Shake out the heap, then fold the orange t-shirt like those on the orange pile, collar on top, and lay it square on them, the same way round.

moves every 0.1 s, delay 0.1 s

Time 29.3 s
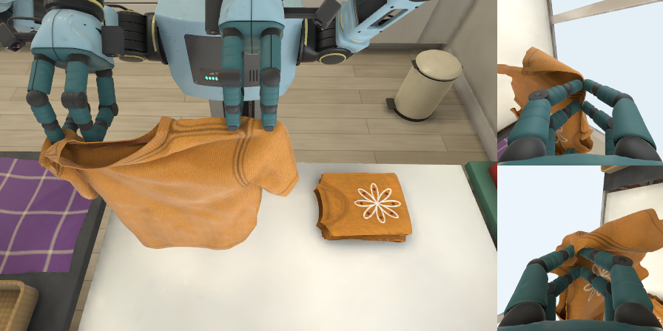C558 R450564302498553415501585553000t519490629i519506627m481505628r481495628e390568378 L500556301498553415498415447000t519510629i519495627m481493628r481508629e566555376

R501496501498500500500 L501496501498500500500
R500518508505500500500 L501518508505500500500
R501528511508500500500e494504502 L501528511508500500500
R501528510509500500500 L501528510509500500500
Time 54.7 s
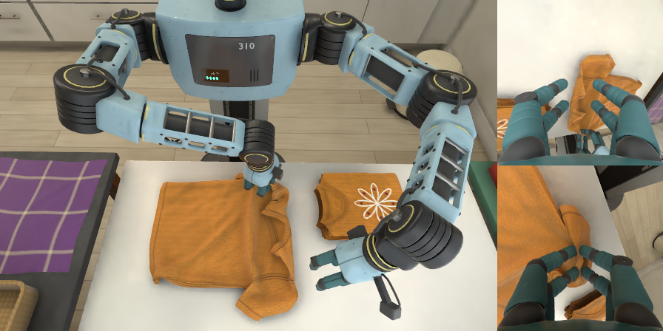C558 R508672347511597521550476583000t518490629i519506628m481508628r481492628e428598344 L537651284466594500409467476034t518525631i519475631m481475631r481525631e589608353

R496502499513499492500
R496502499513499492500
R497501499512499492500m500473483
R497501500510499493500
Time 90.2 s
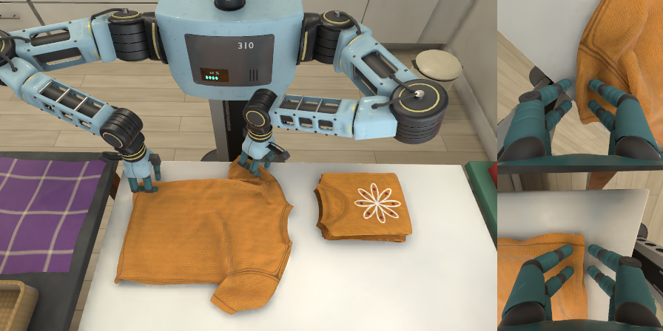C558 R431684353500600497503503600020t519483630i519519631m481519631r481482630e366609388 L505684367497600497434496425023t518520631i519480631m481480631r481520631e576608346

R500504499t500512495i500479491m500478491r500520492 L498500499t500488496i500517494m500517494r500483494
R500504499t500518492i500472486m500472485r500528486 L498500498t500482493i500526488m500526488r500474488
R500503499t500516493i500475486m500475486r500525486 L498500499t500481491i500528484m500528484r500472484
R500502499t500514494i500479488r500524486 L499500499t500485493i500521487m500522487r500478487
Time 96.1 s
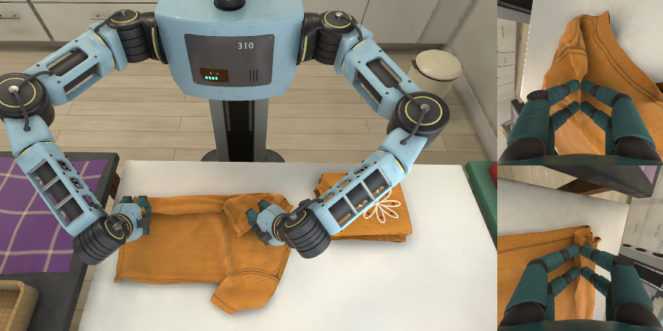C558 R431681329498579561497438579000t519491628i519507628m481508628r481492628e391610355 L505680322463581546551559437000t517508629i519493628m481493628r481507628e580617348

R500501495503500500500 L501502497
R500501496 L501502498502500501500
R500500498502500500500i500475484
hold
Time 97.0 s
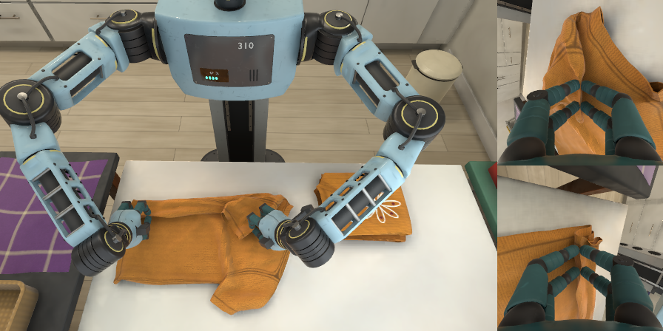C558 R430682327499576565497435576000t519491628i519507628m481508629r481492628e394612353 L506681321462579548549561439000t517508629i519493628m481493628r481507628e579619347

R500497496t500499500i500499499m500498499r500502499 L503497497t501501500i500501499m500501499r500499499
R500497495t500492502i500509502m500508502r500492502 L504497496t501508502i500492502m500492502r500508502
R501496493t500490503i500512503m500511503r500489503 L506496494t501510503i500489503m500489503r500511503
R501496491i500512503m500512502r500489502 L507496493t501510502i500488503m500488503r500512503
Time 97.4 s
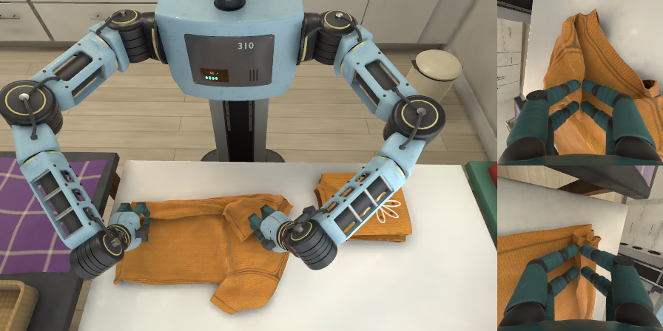C558 R430681325499576565498435576011t519486630i519512629m481513630r481487630e395612352 L507680319462579548550562439010t518514630i519488630m481488630r481512630e579618347

R501495489t500496501i500506502m500506501r500494501 L508495491t500505501i500494502m500494502r500506502
R501493486t500499500r500498500 L509493489t500501500m500498500
R501491486 L510491489
R501492490m500499500 L508492492
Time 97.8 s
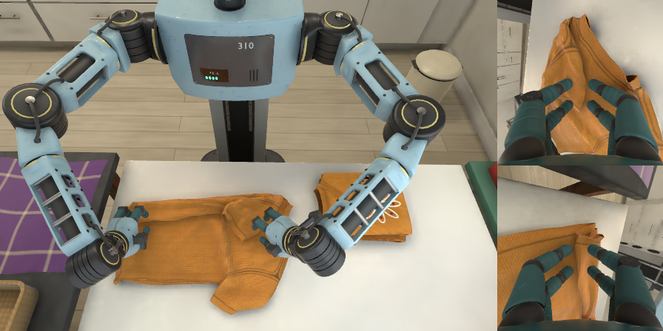C558 R431679320499576565497435576021t519482631i519518631m481519631r481481631e399612350 L510678316462579548549562439020t518518631i519482632m481482631r481519631e579618347

hold
hold
hold
hold
hold
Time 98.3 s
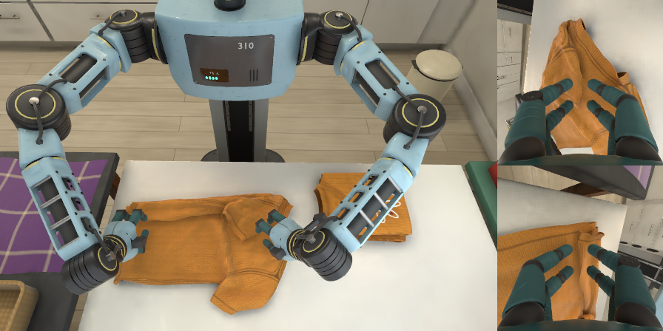C558 R431678319499576565497435576021t519482631i519518631m481518631r481481631e400612349 L511677315462579548549561439020t518518631i519482632m481482631r481518632e579617347

R499495500497500500500 L501496500498501500500
R499490498495500500500m500501500 L501491498495503499500t500501500i500499499m500499500r500501499
R499483496491501500500 L502484495492505498500
R499478494488501500500t500499500 L503479492489507497500t500502500i500498500m500498500r500501500
R497474491486501500500 L503475489487509497500t500501500r500501500
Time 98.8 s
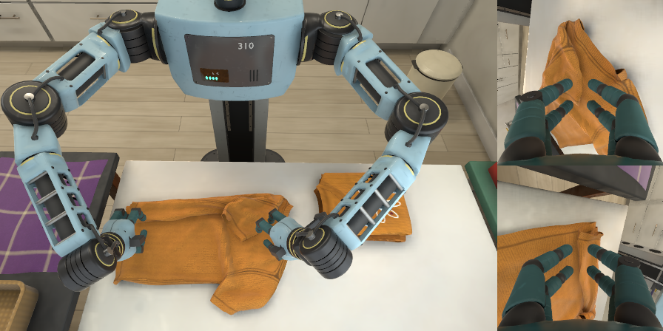C558 R431674317499581559498441581021t519482631i519518631m481518631r481481631e397608351 L512674313464582545548557433021t518519631i519481631m481481631r481519631e579614347

R497472488484501500500i500501500r500499500 L503474487486510496500t500501500r500501500
R497473486484501500500 L502473486486510495500i500499500r500501500
R498475484484501500500e493481508 L501474485486510494500t500501500i500499500m500499500r500501500
R498477482485501500500 L500474483486511493500e486477496
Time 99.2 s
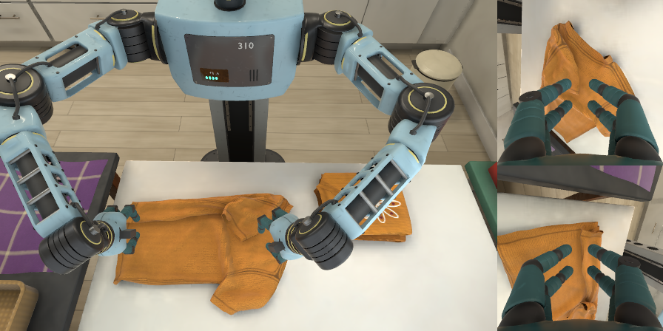C558 R430666313499590543499457590022t519481631i519519631m481519631r481481631e392601355 L513665308473590534542543420024t518520631i519480631m481480631r481520631e578608347

R498478480485502500500m500501500 L500476481486511493500t500501500i500499500m500499500r500501500e485479496
R499479478485502500500 L500476480486511493500m500499500r500501500
R499481476485502500500 L499477479486510493500t500501500i500499500m500499500r500501500
R500483475485501500500 L498479479487510493500r500501500
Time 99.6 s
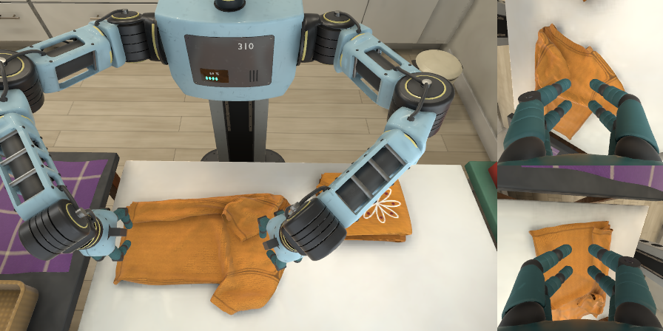C558 R429658305500596527501473596022t519481631i519519631m481519631r481481631e391597357 L513657301484596522533526409026t518521631i519479631m481479631r481521631e573601345

R499485475486501500500 L498482479488509493500
R500488479488501500500 L498485483490508494500
R500492484491501500500 L499489487492505496500
R501495491 L499493493495503498500
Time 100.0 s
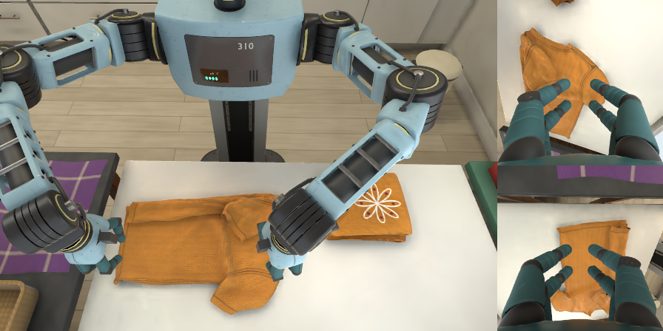C558 R429654296500599512502488599022t519481631i519519631m481520631r481481631e392595357 L512652294493599510525511404027t518522631i519479631m481479631r481522631e568597344

hold
hold
R500500501
hold
hold
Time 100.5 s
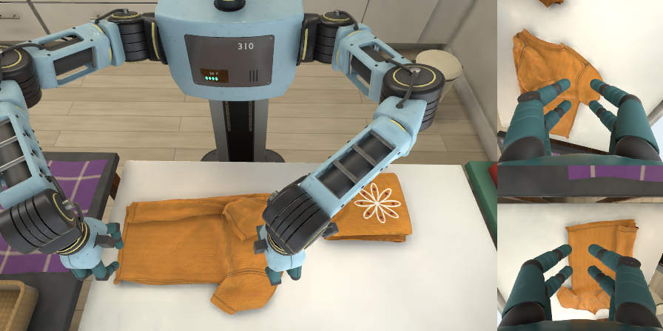C558 R429653294500600509502491600022t519481631i519519631m481520631r481481631e392595357 L512650292495600507523508403027t518522631i519479631m481479631r481522631e567597344

hold
R501503500 L498504498499500500500
R501509499499500500500 L494510494
R501516497 L489518489498500500500
R501522495499499500500 L485525484497501501500
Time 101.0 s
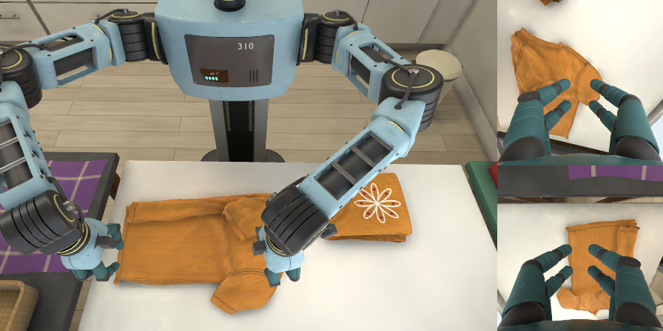C558 R429655294500600508502492600022t519481631i519519631m481520631r481481631e392596357 L511652291495600506523508403027t518522631i519479631m481478631r481522631e565598343

R501527493498499500500 L480530481496501501500
R501530493 L479532479495501501500
R501529493498499500500 L479532479495500501500
R501527494498499500500m500499500 L480530480495500501500t500499500r500499500
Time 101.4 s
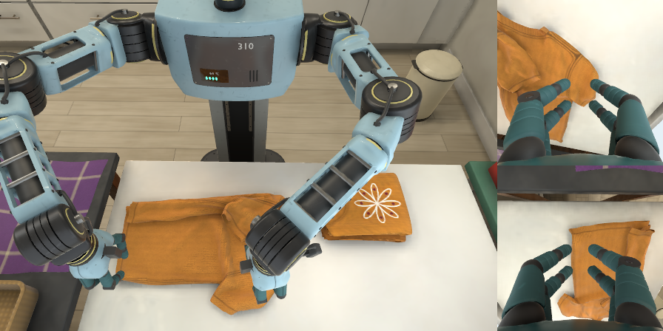C558 R429664291500600507501493600022t519481631i519519631m481520631r481481631e393600355 L504663284494600503522504403027t518522631i519478631m481478631r481522631e556604341

R501522495 L484525484
R502517497 L488518488497501500500
R501509499 L493510494
R501504500
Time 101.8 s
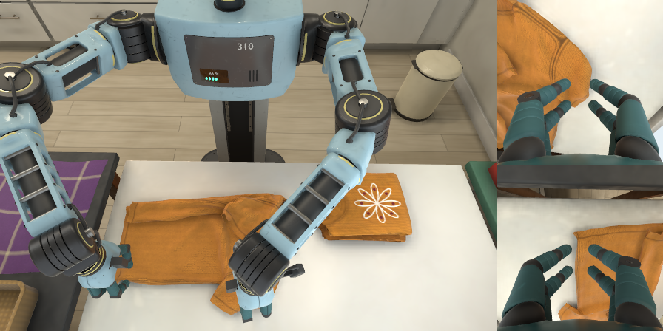C558 R429672289500600506501494600022t519481631i519519631m481519631r481481631e395603353 L499671278494600500522501402026t518521631i519478631m481478631r481521631e548609340

R500500500499500500500
R501499501
hold
hold
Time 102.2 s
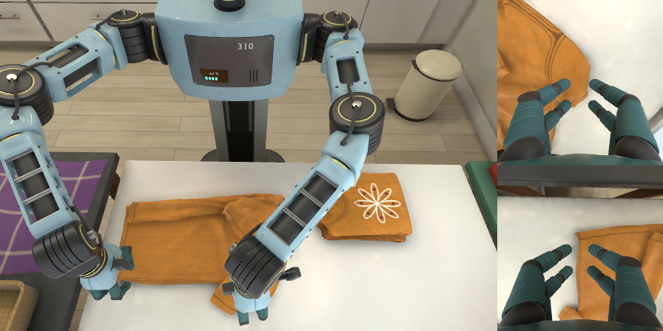C558 R429673289500600505501495600022t519481631i519519631m481519631r481481631e394603353 L498672278494600499522500402026t518521631i519478631m481478631r481521631e548609340

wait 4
R501501502 L502502499
R501504502 L501505497501501499500
R501509502 L501510495502503498500
R501513501 L500514494502504497500
R500516501 L500518494502504497500
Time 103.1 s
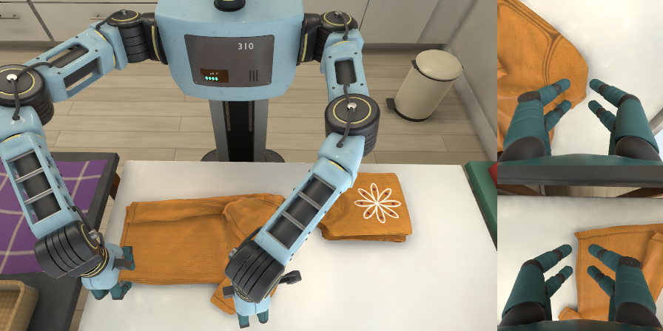C558 R429674289500600505501495600022t519481631i519519631m481519631r481481631e395604353 L498674276495600500520501402026t518521631i519478631m481478631r481521631e542611340

R500518502 L500519495502504496500
R500519502 L501519499502503497500
R501518502 L501518501
R501515501 L501515503
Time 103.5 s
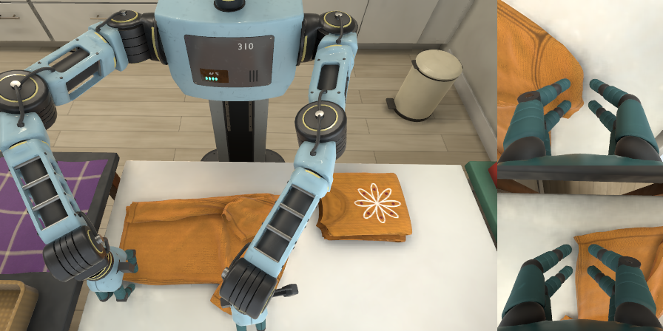C558 R429681289500600505501495600022t519481631i519519631m481519631r481481631e395607353 L498680274499600504516504401026t518521631i519478631m481478631r481521631e530618342

R501511501 L501512503
R501507501
hold
hold
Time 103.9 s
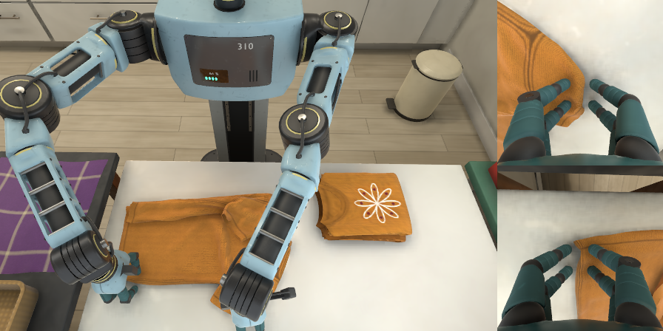C558 R429684289500600505501495600022t519481631i519519631m481519631r481481631e395608352 L498684274499600504515504401026t518521631i519479631m481479631r481521631e526620344

L502500502
hold
Rm500501500 Lm500500501
hold
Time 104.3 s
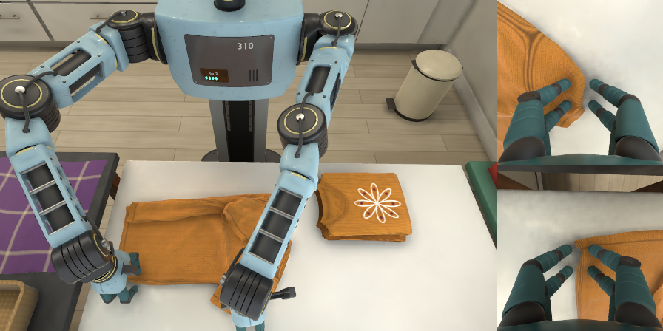C558 R429685289500600505501495600022t519481631i519519631m481519631r481481631e395609352 L498684274499600503515504401026t518521631i519479631m481479631r481521631e526620344

R501501502t500502499i500496498m500497499r500503499 L501500503t500498499i500504499m500503499r500497499e506499499
R501501503t500506498i500489496m500490497r500509497 L501500504t500494498i500509497m500508497r500491497e512498496
Rt500512496i500481493m500481493r500518493 L501500504t500497499i500504499m500505499r500496499
R500500504t500517492i500474487m500473487r500526487e501498499 L501500505t500492497i500513495m500514495r500487495
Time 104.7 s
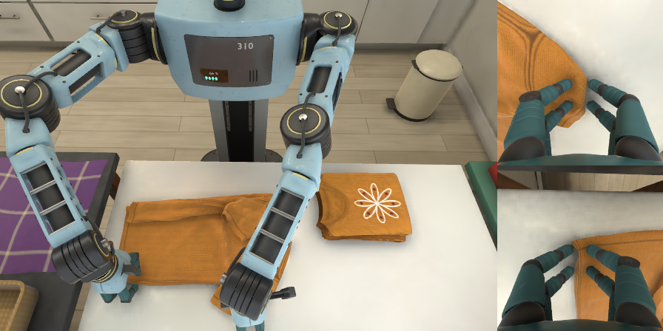C558 R429685290500600505501495600008t519487629i519511628m481511629r481488628e395609352 L498685275499600504515504401017t518517630i519484630m481484629r481516629e529619343

R500500504t500519491i500473485m500473484r500527485 L501499506t500498501i500502501m500501501r500499501
Rt500515493i500479488m500477487r500523488 L501500506m500501502r500499502
R501500504i500478487m500476486r500524487 L501500506t500500502i500499503m500499503r500502503
Rt500516493r500524486 L501500505t500497501i500502502m500501502r500499502
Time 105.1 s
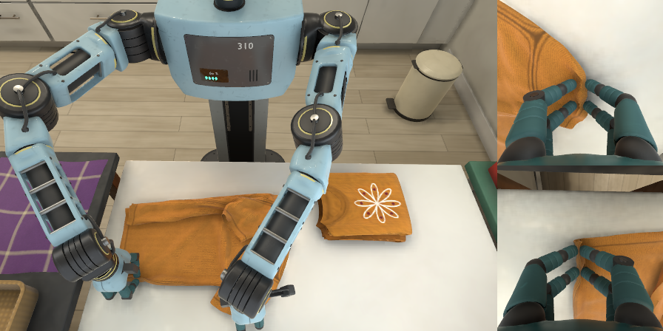C558 R429685290500600505501495600000t519490628i519506627m481508628r481492628e395608353 L498685276499600503515503401012t518515631i519487630m481488630r481513630e533618342

R501500504t500516492i500477486m500475485r500525485 L501501505i500503501m500502502r500497501
L501501505t500496500i500505500m500503501r500496500
R501501503t500516492 L501501505t500495500i500505500m500503501r500495500
Lt500495500i500505500m500504501r500494500
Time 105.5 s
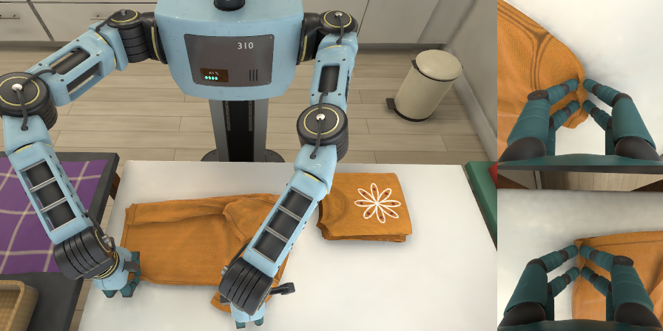C558 R429685291500600505501495600000t519491628i519506627m481508628r481492628e394608353 L498685277499600503515504401003t518510631i519491631m481492630r481511631e536617341

Lt500495500i500505500m500504501
L501502502t500494499i500506499m500504500r500493499
Lt500493499i500507499m500500499r500497498
R500501501 Lt500496498i500505498m500504498r500493497
L501504502t500487494i500518491m500517492r500480491
Lt500479488i500530481m500529483r500469482
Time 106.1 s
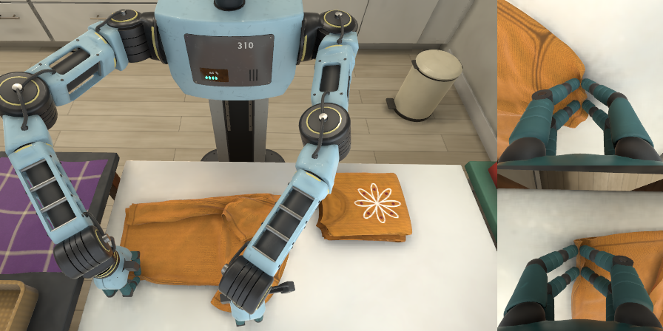C558 R429685291500600505501495600000t519491628i519506627m481508628r481492628e394608353 L498684277499600503516504401000t518508632i519492632m481494631r481509632e536617341

Lt500474485i500536475m500535477r500463475
Lm500534476
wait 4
R501500501499500500500 L501501502499501500500
R501499502 L501498503498501501500
R501496503497500500500 L502494505496501501500
R501494505496500500500 L502490506495500502500
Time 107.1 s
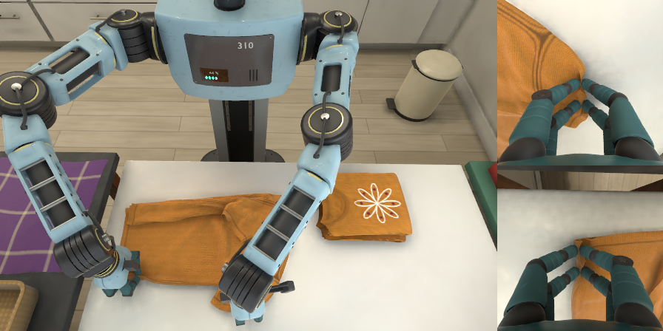C558 R429685292500600504501496600000t519491628i519506627m481508628r481492628e393607354 L498684277498600502515502401000t518508632i519493632m481494631r481509632e540616340

R501491506495500500500t500517492 L502486508494500502500
R501490506494500500500 L501483508494501503500
R501491505494500500500i500476485 L501483508494501502500
R500492504495500500500t500517491m500474484 L501485507495501502500
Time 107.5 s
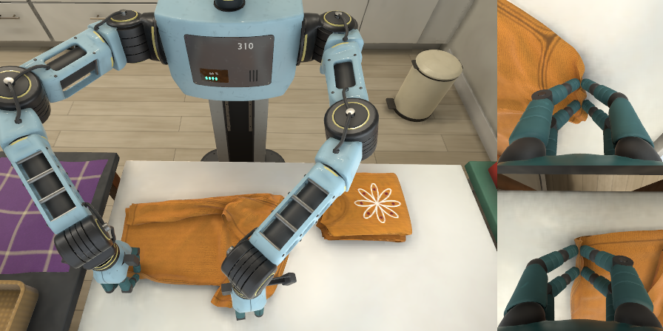C558 R429683293500600498501502600000t519491629i519506627m481508628r481492628e389605357 L498680279496600495514496401000t518508632i519493632m481494631r481509632e550610340

R500493503496500500500r500526484 L501488506496501502500
R500494503 L501491505497501502500
hold
L501497502499500501500
